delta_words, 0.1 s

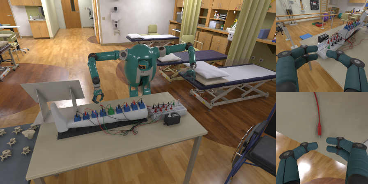R -369 870 1335, 1 100 1, -60 1 -80, 19, tips 0 -18 129, 12 18 130, -12 18 130. L 510 659 1451, -42 28 -86, -90 1 44, 19, tips 0 19 130, 12 -17 130, -12 -17 130. Base. Camera 912, 1 49 87, 100 -2 0

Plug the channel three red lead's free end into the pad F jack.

R right 1 down 5 away 1 tipaway 0t500500500i500500500m500500501 L right 0 close 1t500500500i500500500m500500500
